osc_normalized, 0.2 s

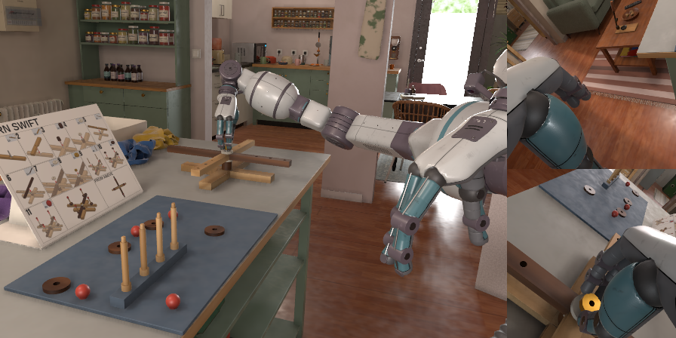R 414 -918 966, 0 0 -100, 63 78 0, 22, tips 22 36 153, 33 77 154, 9 79 154. L 585 138 1089, 0 0 -100, -100 0 0, 119, tips 21 14 152, 30 -130 154, 6 -130 154. Base. Camera 1025 494 1331, -43 -86 -28, -90 44 3

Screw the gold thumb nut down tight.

[0.005, 0.002, -0.002, 0.013, -0.004, -0.164, 0.91, 0.003, 0.048, -0.013, 0.000, -0.015, -0.005, -0.003, -0.016, -0.006, 0.000, 0.000, 0.000, 0.000, 0.000, 0.000, -1.00, 0.000, 0.000, 0.000, 0.000, 0.000, 0.000, 0.000, 0.000, 0.000, 0.000, 0.000, 0.000]
